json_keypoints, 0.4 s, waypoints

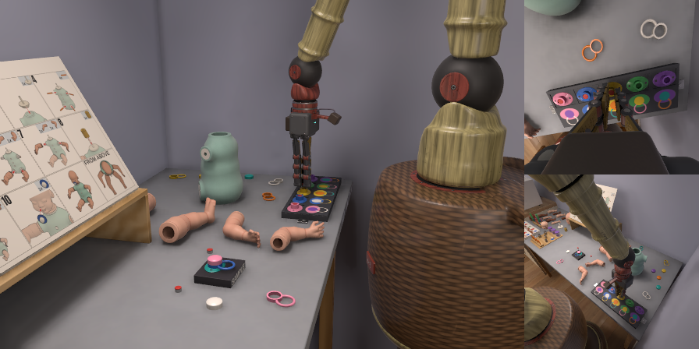R 311 -282 53, 0 1 -100, -45 -89 -1, 10. Base. Camera 460 936 437, -3 -96 -29, -100 4 -1
{"arm": {"points": [311.1, -283.3, 173.1, 317.8, -269.1, 53.2, 304.2, -295.9, 53.0]}, "base": [0.0, 0.0, 0.000]}

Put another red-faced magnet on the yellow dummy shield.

{"arm": {"points": [310.8, -282.7, 169.2, 316.9, -269.7, 49.3, 304.5, -294.2, 49.2]}, "base": [-0.1, -0.2, 0.000]}
